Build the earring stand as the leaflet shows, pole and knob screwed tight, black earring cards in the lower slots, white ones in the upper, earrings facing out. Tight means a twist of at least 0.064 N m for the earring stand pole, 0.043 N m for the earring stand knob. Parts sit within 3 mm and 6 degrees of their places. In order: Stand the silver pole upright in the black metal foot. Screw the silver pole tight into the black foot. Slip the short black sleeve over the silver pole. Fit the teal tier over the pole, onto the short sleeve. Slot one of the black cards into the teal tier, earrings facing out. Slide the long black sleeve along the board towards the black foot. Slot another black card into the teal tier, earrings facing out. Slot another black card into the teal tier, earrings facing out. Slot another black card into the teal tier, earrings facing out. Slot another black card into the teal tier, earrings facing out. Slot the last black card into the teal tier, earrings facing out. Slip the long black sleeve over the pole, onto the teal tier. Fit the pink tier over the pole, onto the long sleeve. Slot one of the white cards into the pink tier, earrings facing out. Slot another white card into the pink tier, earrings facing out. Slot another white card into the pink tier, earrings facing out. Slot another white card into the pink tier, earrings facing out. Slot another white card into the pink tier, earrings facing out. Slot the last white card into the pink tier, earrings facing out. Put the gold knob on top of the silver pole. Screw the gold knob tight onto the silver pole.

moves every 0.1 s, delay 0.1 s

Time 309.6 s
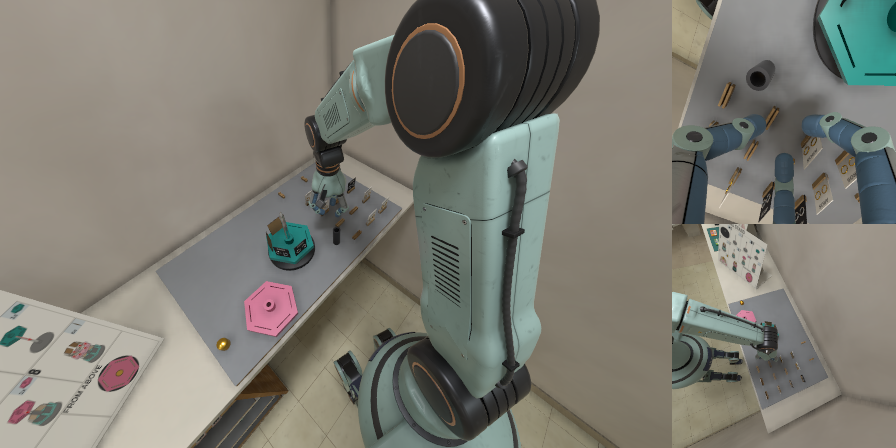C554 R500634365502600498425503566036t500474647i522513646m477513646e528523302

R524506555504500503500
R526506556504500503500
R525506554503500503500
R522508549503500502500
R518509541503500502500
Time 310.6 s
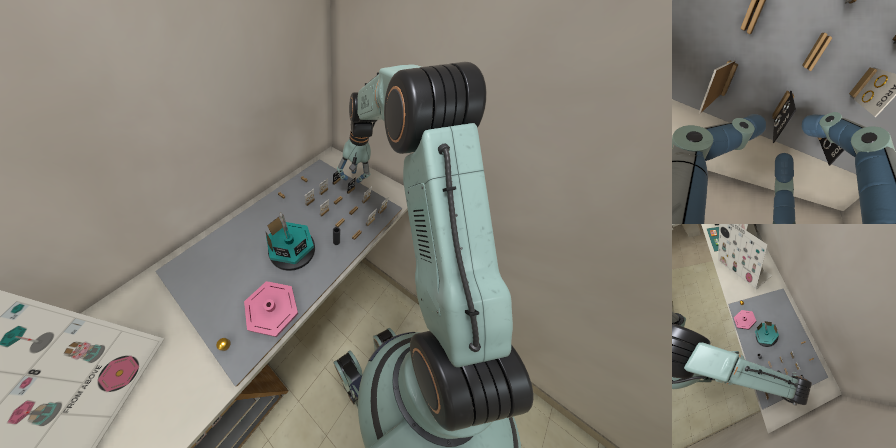C554 R516642405494600504425493566036t500474647i522513646m477513646e533542325

hold
R499506501501500500500t500505500i496497500m503498500
R498512501
R498514500t500505500
R499511500t500505500i496498500m503498500
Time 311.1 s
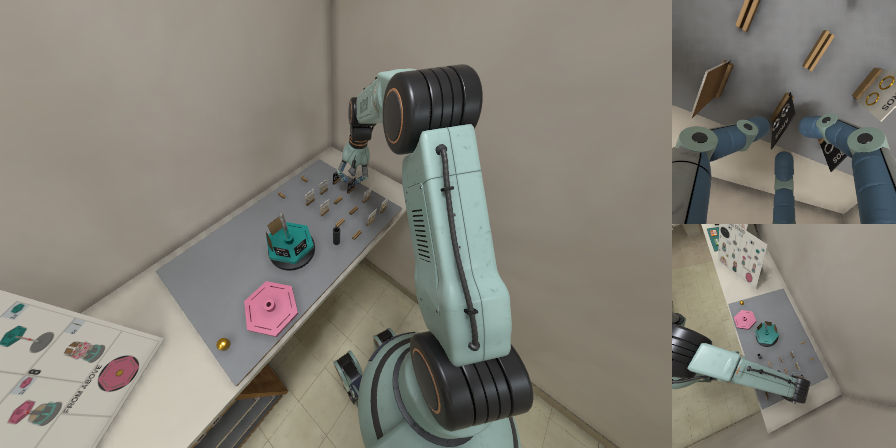C554 R516646405494600505425492566029t500478647i519511646m480512646e532543326

R500506500t500505500i496498500m503498500
Rt500505500i496498500m503498500
Rt500505500i496497500m503498500
Rt500505500i496497500m503498500
Rt500505500i496497500m503498500
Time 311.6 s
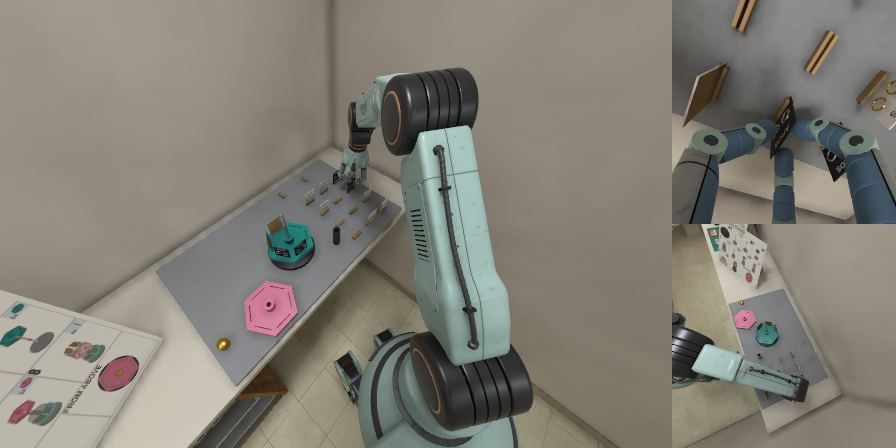C554 R516648405494600505425492566017t500486647i514508647m484509646e532544327

Rt500505500i496498500m504498500
Rt500505500i495498500
Rt500505500i495498500m504498500
Rt500505500i495497500m504498500
Rt500500499i500499499m504498500
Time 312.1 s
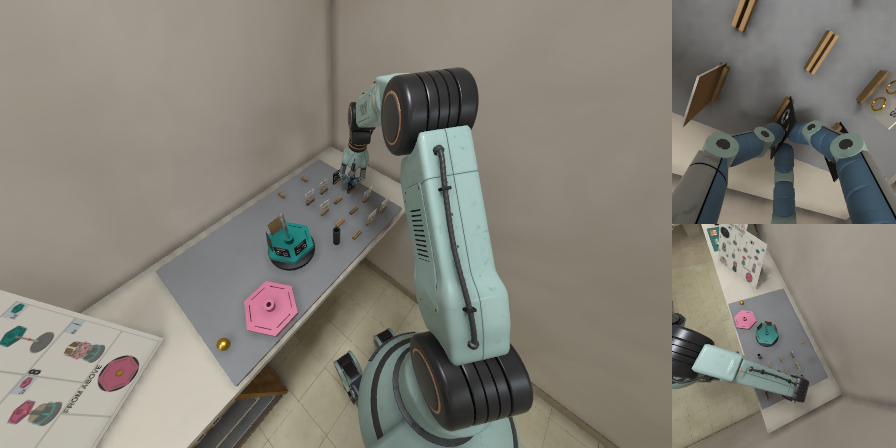C554 R516648405494600505425492566006t500492647i509506648m488507647e532544327

Rt500499499m504497500
R500500501m504497500
R500495501m504497500
R499488499500499500500t500502499i498499499m501499499
R494482491500491500500t500506497i494496497m505497496
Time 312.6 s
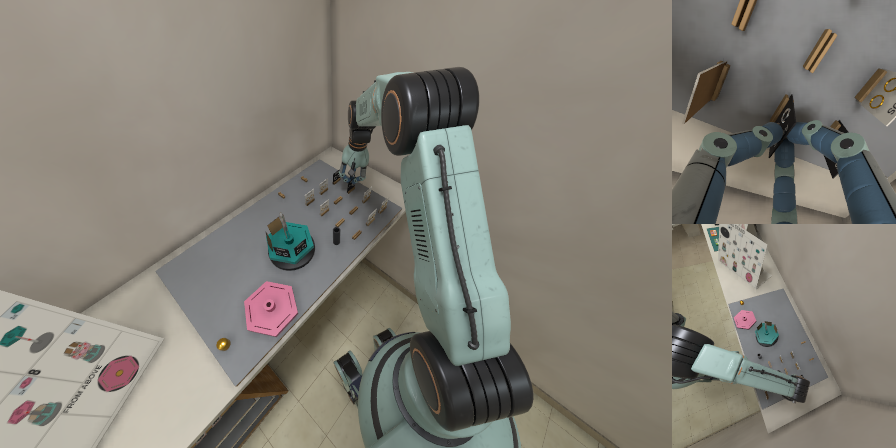C554 R516645405494600505425492565004t500490647i509506646m492505647e532543326

R488478483501481499500t500508497i492495496m507495495
R480477473502470497500t500507497i493495496
R473477464502460496500i495495497
R469479460501456496500
R468481460500455496500m505495497
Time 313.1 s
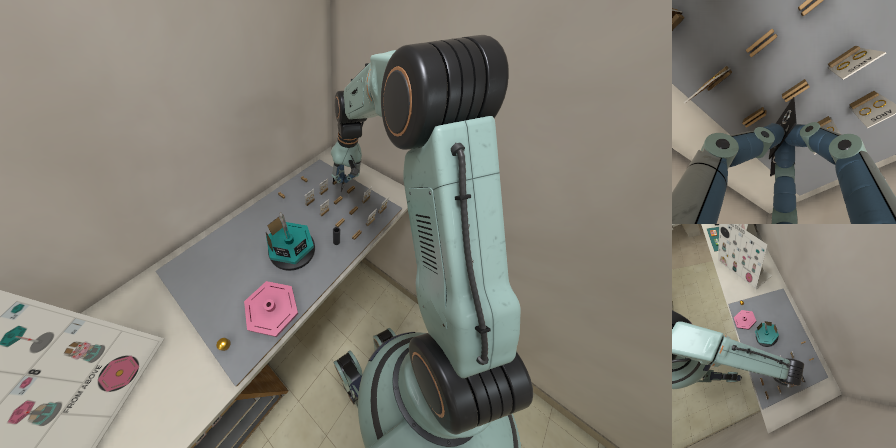C554 R504633389496600505401495511001t500492646i507505646m494505646e529530312

R466486461500455496500
R464489461500455496500
R462494461500456497500
R461497461500456497500
R460499461500456497500
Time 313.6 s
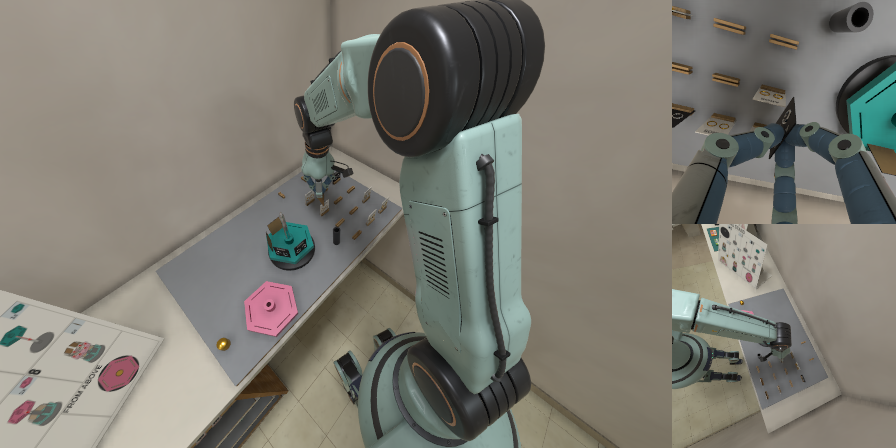C554 R485628368499600504426502432001t500491646i507505646m493505646e523523300

R461498462499457497500
R467499467499463498500
R474501474499470498500
R485505485499483499500
R494508494499493500500i496494497m504494497
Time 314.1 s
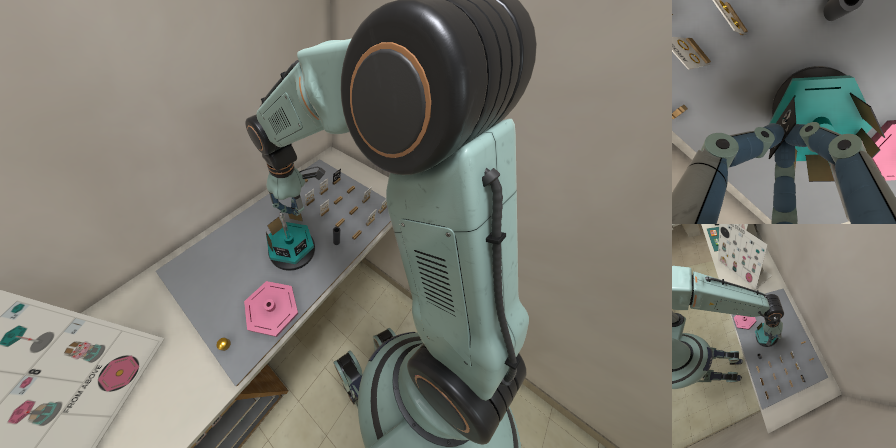C554 R469629352501600503479504402001t500491646i507505646m493505646e518522294

R499507499
R500504500
hold
hold
hold
R500504500502499502500
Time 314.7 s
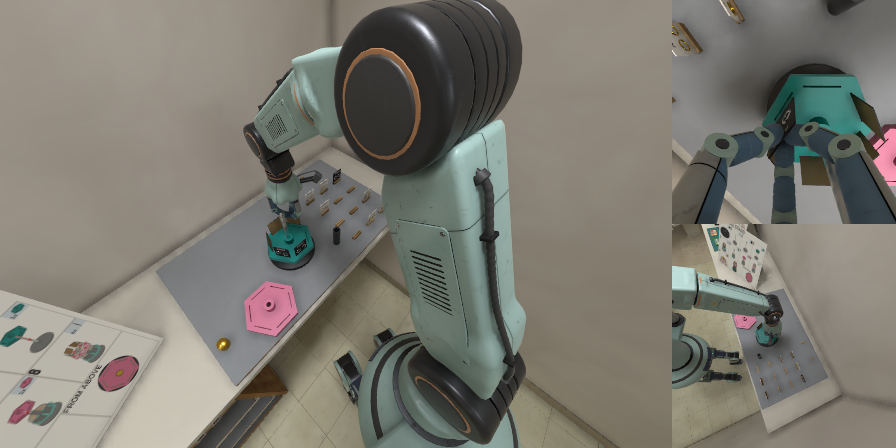C554 R469631351501600503481503402001t500491646i507504646m493504646e518523295

R500507499503499503500
R501507499
R501506500
R500504500
hold
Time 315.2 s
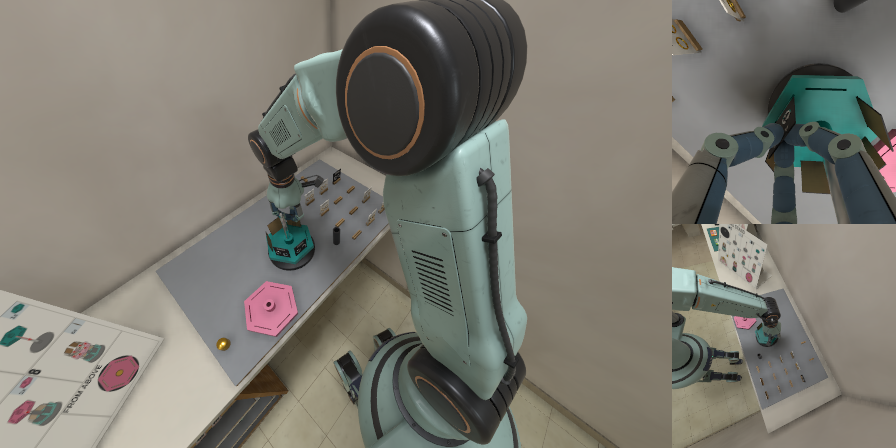C554 R469634351498600505481505402001t500491646i507504646m493504646e518522295

hold
hold
R500500500500500499500
hold
hold
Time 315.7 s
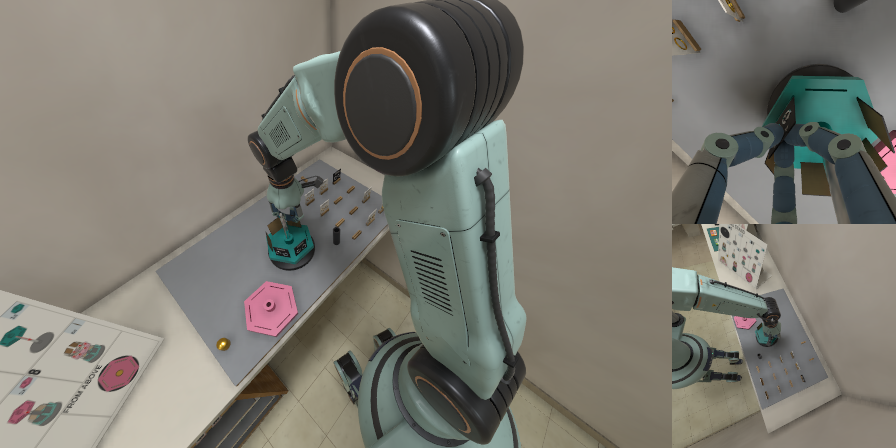C554 R469634351499600505482505402001t500491646i507504646m493504646e518523295

R500502500t500507496i497494497m503495497
R500504500
R500506501
R500507501
R500506501
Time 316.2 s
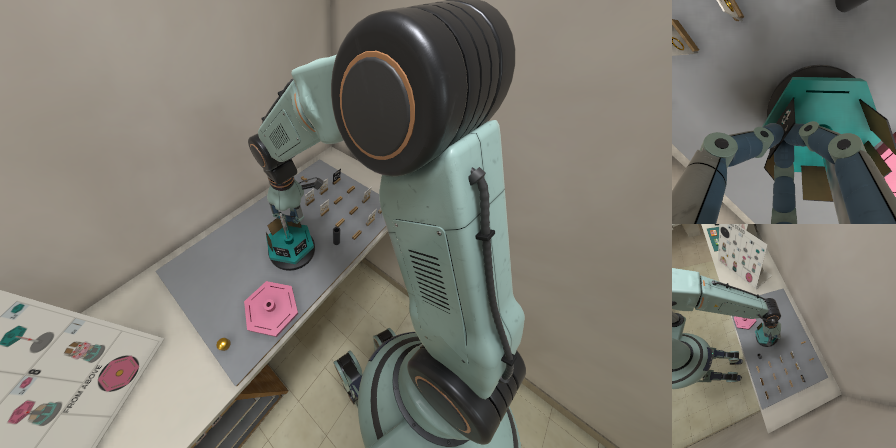C554 R469636351499600505482505402001t500491646i507504645m493504646e517523296

R500504501
R500502500
hold
hold
Rt500505497i498496498m502496498
R500499500t500502499i499499499m501499499
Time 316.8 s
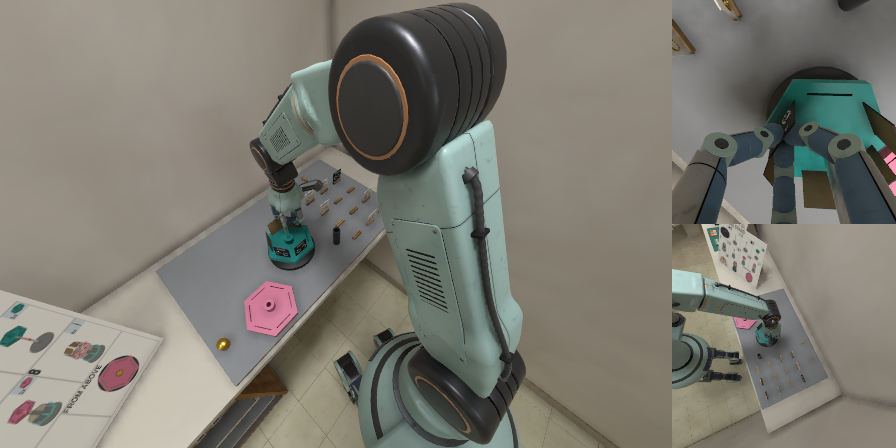C554 R469638352499600505482505402001t500491646i507504645m493504646e516524296

Rt500499500i501501500m499501500
R500498501t500497500i503502500m497502500
R501491502500501500500t500495500i505502500m495502500
R503484506500505501500t500484499i516508500m484508500
R511485519500518502500t500486500i513507501m486507501
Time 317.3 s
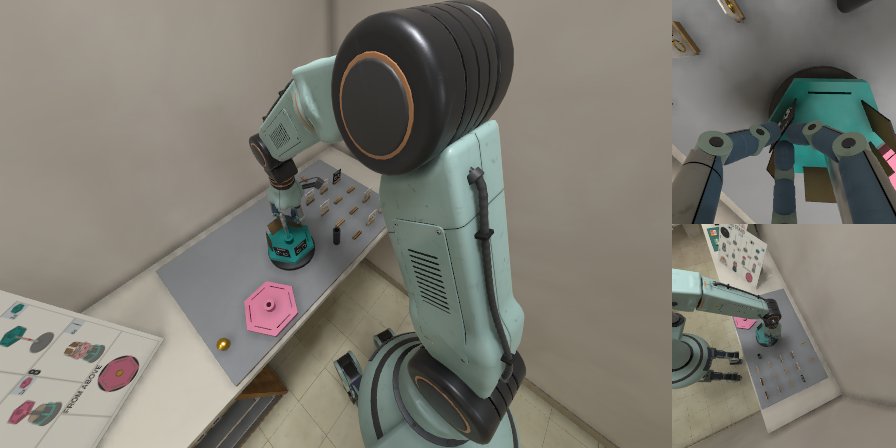C554 R469634353499600505478505403013t500484646i512507645m488507646e518523295

R519492534499531502500m490506501
R524497546499541503500
R525500550499546503500
R526502550499547504500
R527504551499547504500
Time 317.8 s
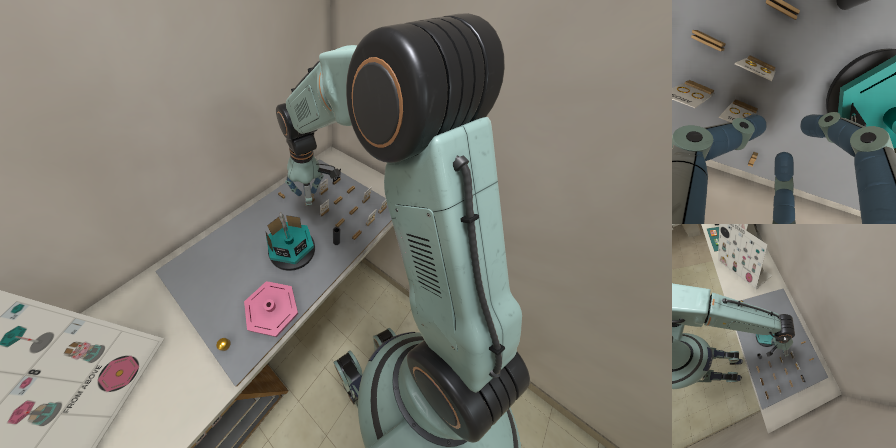C554 R481632377497600505417500445035t500474646i522513646m478513646e521528306

R527505551499548504500m499500500
R527507551498547503500
R526508550498546503500
R527510551499547504500
R524511546499543503500
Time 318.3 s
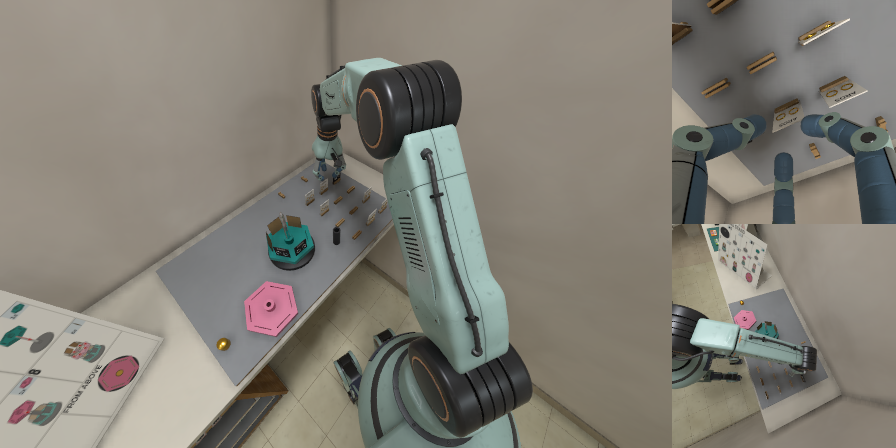C554 R496636405495600504405494532036t500474646i522513646m477513647e524543324

R521513539499537503500
R514515527499525502500
R507514513500512501500
R502508504
R500502501501501500500
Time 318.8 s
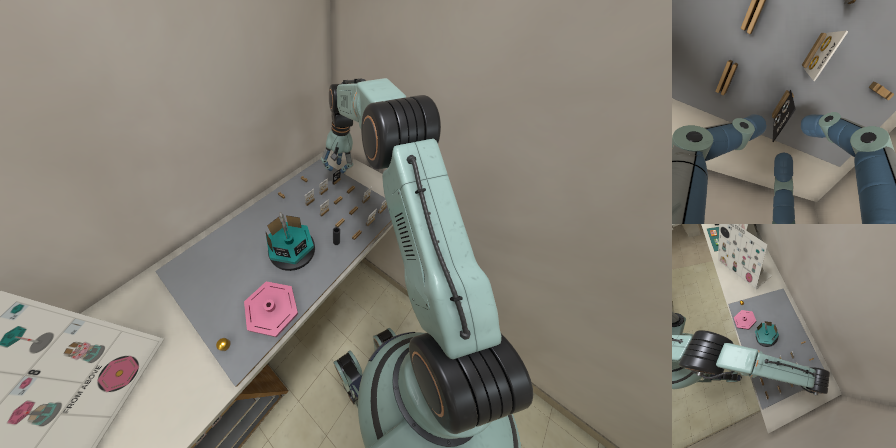C554 R502642417494600505425492566036t500474646i522513646m477513647e527555333

hold
hold
R499507500t500504500i496498500m504498500
R498513500
R498514501t500504500m504498500
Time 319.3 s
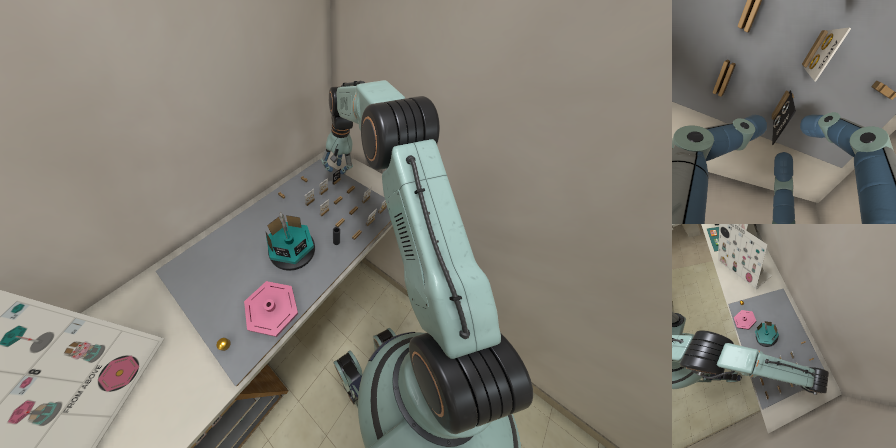C554 R502645417494600505425492566031t500477646i520511646m480512647e526556334

R499511501t500504500i496498500m504498500
R500506500t500504500i496498500m504498500
Rt500504500i496498500m504498500
R500500500t500504500i496498500m504497500
Rt500504500i496498500m504497500
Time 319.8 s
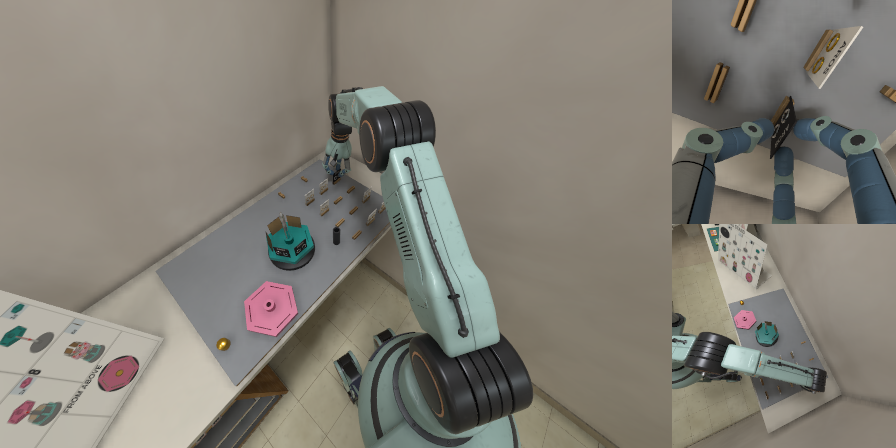C554 R502648418494600505425492566019t500482646i515509646m485509647e526558334

Rt500504500i496498500m505497500
Rt500504500i496497500m505498500
Rt500504500i496497500m505498500
Rt500504500i496497500m505497500
Rt500504500i496497500m505497500
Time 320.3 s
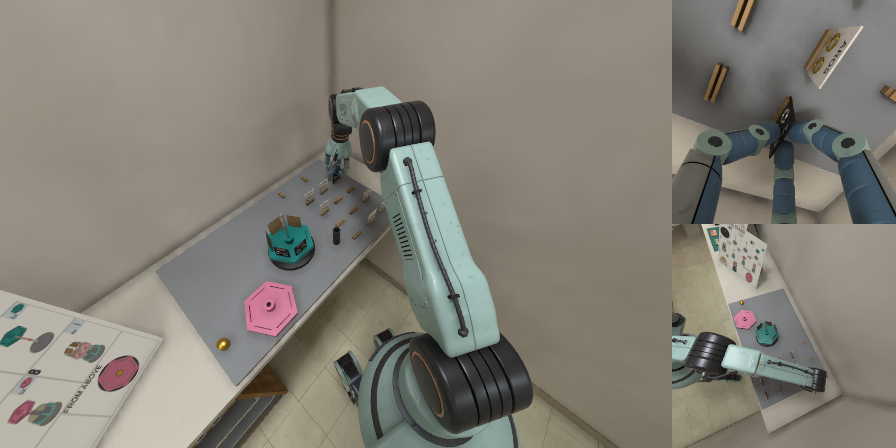C554 R502648418494600505425492566006t500488646i509505647m491505647e526558334

Rt500504500i496498500m505497500
Rt500499500i495497500
R500499500t500503498i496498497m504497497
R500495500t500506497i493496495m508495494
R500488499500498500500t500508496i492495494m509495493
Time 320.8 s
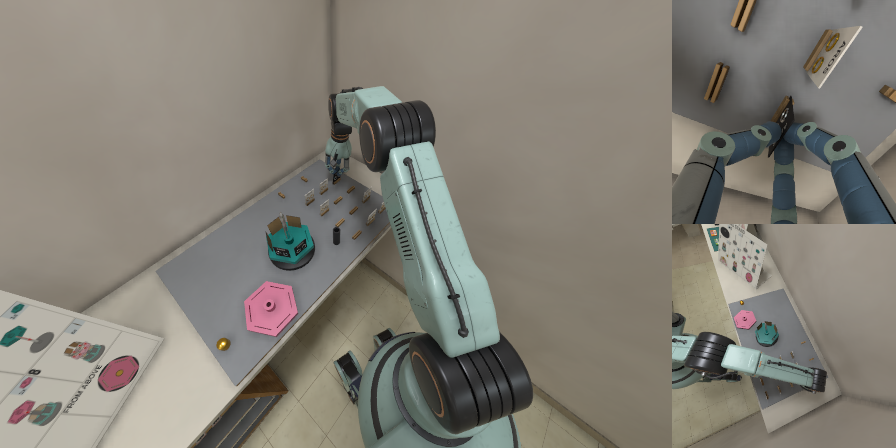C554 R502647418494600505425492566001t500489646i507504647m494504647e526557334

R500478492500493499500t500507497m509495494
R499471482500487498500
R497470467500478497500
R494472453500471496500
R487479446499472496500
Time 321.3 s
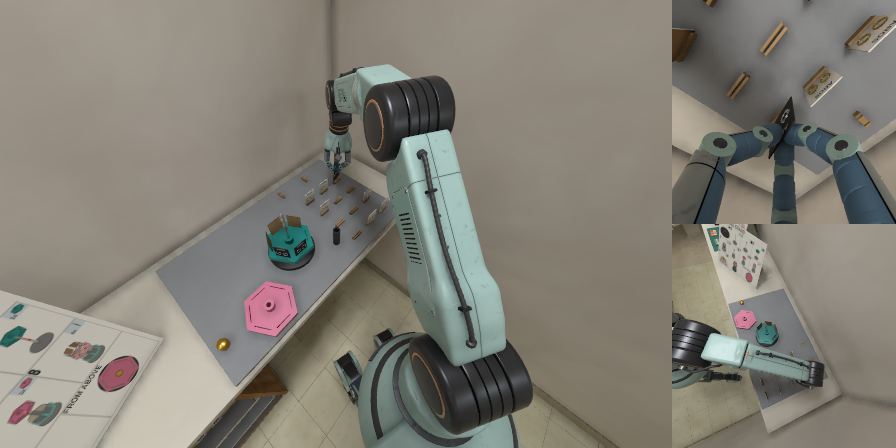C554 R501633404496600505408495539000t500490646i507504646m494504646e526541323

R480487444499477496500
R476493444499481497500
R475496445498484498500
R476496444498483498500
R477496442498481498500
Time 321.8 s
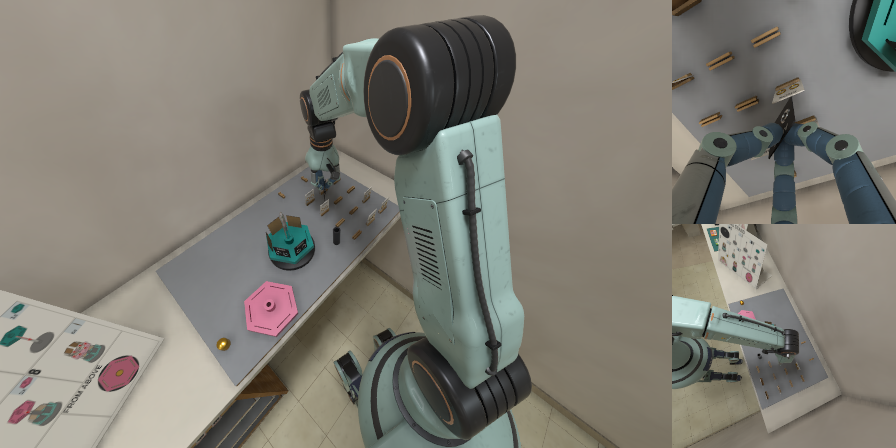C554 R489629373500600503400500503000t500490646i507504646m494504646e524525303

R478496443498481497500
R479497445498481497500
R482500453498483498500
R486503461498487499500
R492506477498492500500
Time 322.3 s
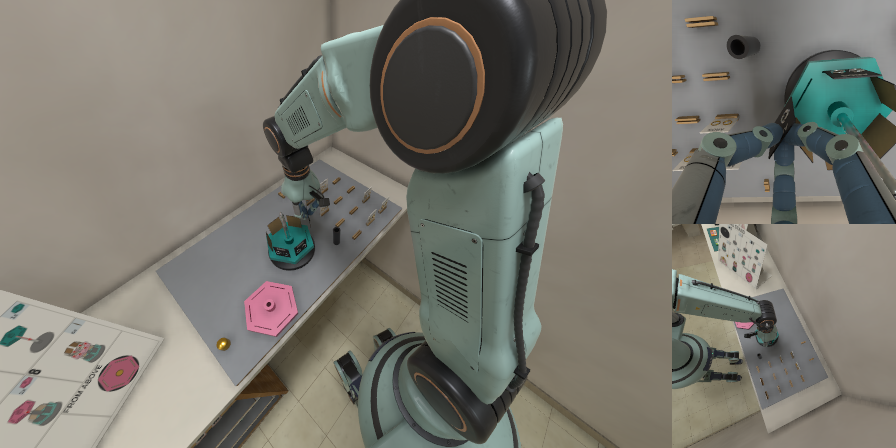C554 R479628346504600502405504470000t500490646i507504646m494504646e524518289

R497509491
R499508498499499500500
R499504499
hold
hold
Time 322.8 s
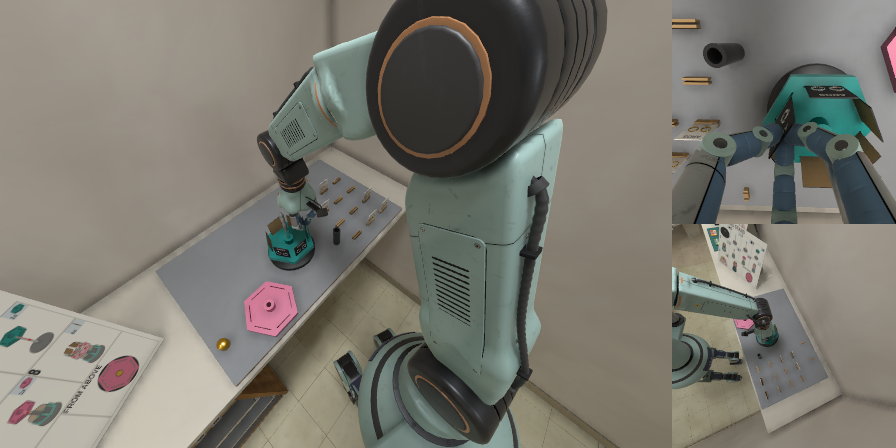C554 R478631343503600501406503467000t500490646i507504646m494504646e523518289

hold
R499504501
R499508500499500500500
R499508500
R500506500
R500503500
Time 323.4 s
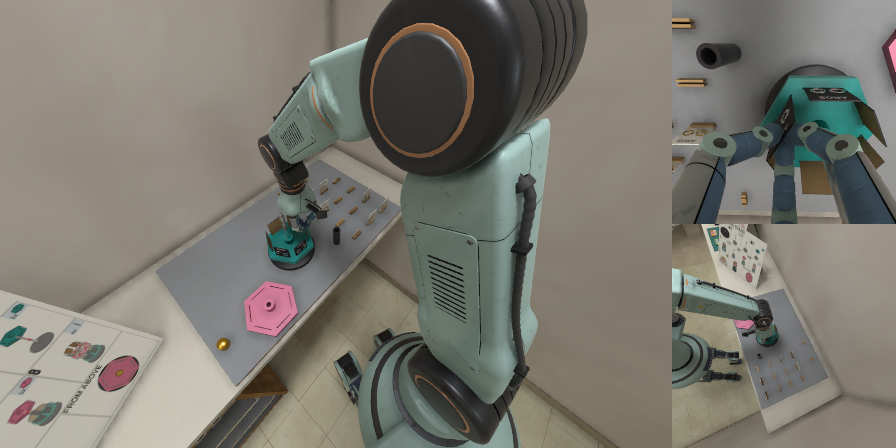C554 R478634343504600500406503467000t500490646i507504646m494504646e522519291

hold
hold
R500502500
R500504500
R501506501
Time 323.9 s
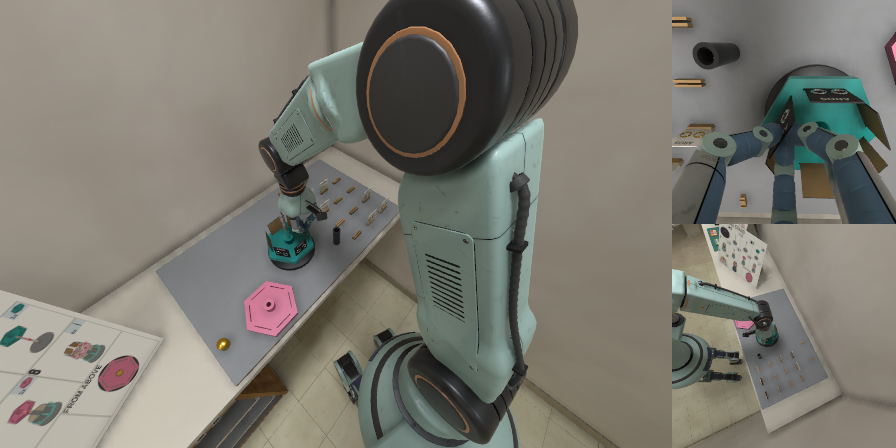C554 R478635343503600500406503467000t500490646i507504646m494504646e521520291

R502507501500501501500
R501506500
R501504500
hold
hold
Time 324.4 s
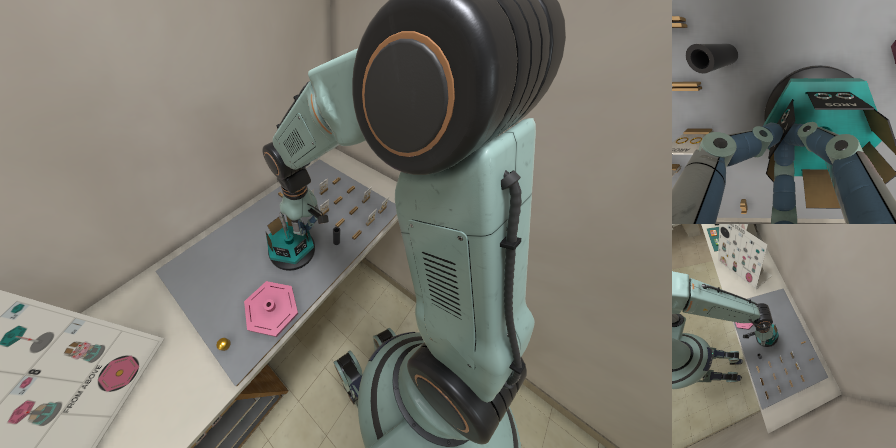C554 R478638343503600500405502468000t500490646i507504646m494504646e521520292

hold
Rt500503499i496498498m504497498
R500499500t500501500i499500500m501500500
Rt500498500i502501500m498501500
R500498500t500496500i504502500m496502500
R500492500t500489499i510505499m490506499
R502486500t500479499i518510500m482510500
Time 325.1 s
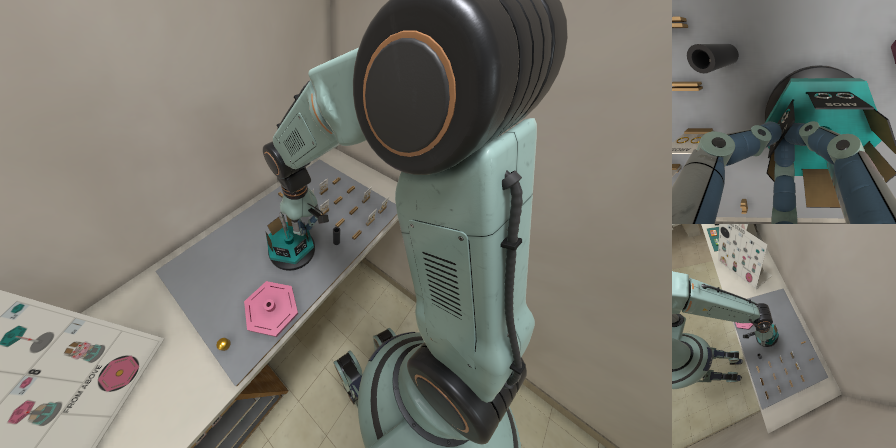C554 R478637343503600500405502468006t500487647i509505646m492505647e522520291

R511486501t500484500
R522490503500500501500t500491500
R534501504
R541510504500500501500
R539513504
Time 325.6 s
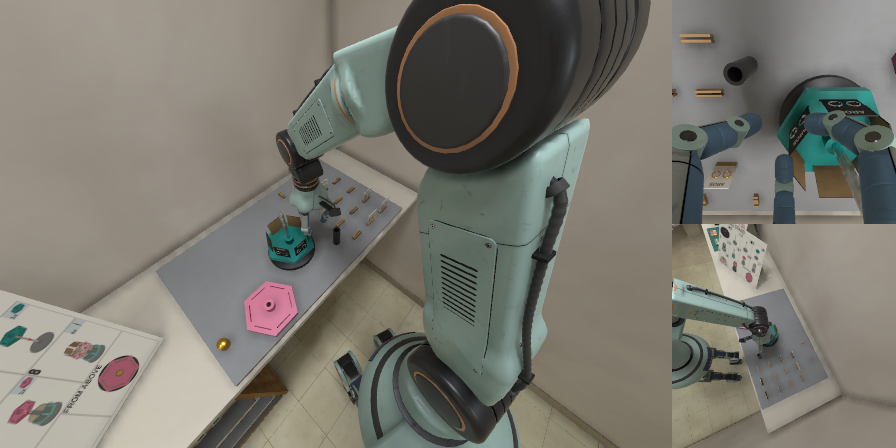C554 R490633345501600500405501468043t500470646i526515647m475515647e528516289

R534512503m499500500
R521511502500500500500
R509510501
R503507500
hold
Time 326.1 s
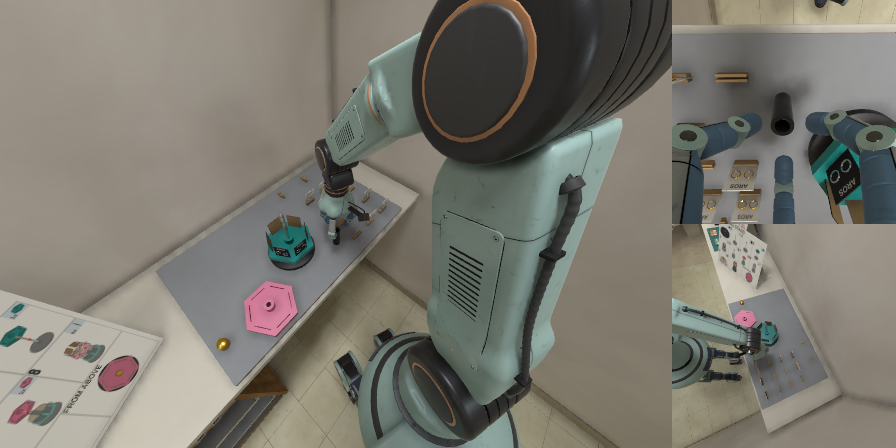C554 R502639346500600499405500468044t500470646i526515647m474515647e530517290

hold
hold
R499505501t500504500i496498500m505497500
R499510501
R500511500t500504500i496498500m505497500
